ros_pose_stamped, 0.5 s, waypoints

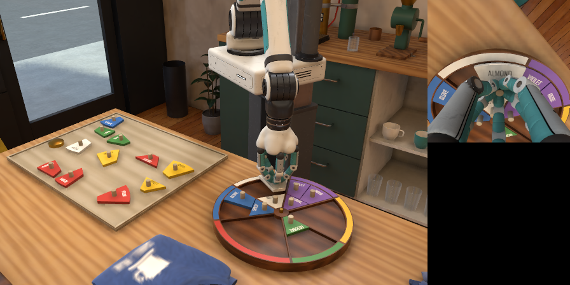R 261 467 58, 0 0 -100, -18 98 0, 7, tips 0 -11 146, 12 -4 147, 8 10 146, -7 9 147, -10 -3 146. Base. Camera 803 1179 637, -40 -79 -47, -88 47 -3
pose: {position: {x: 0.2611, y: 0.4667, z: 0.0575}, orientation: {x: -0.091, y: 0.996, z: 0.001, w: 0.001}}
gripper: {position: 0.0074}
thumb: {thumb_x: 0.0000, thumb_y: -0.0108, thumb_z: 0.1461}
index: {index_x: 0.0117, index_y: -0.0040, index_z: 0.1468}
middle: {middle_x: 0.0077, middle_y: 0.0104, middle_z: 0.1462}
ring: {ring_x: -0.0068, ring_y: 0.0092, ring_z: 0.1466}
little: {little_x: -0.0097, little_y: -0.0032, little_z: 0.1462}
base: {forward: 0.0000, left: 0.0000, turn_left: 0.000}

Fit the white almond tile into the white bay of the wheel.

pose: {position: {x: 0.2626, y: 0.4662, z: 0.0542}, orientation: {x: -0.082, y: 0.996, z: -0.028, w: -0.017}}
gripper: {position: 0.0000}
thumb: {thumb_x: 0.0000, thumb_y: 0.0011, thumb_z: 0.1392}
index: {index_x: -0.0072, index_y: 0.0024, index_z: 0.1344}
middle: {middle_x: -0.0029, middle_y: -0.0047, middle_z: 0.1352}
ring: {ring_x: 0.0049, ring_y: -0.0052, ring_z: 0.1346}
little: {little_x: 0.0072, little_y: 0.0033, little_z: 0.1344}
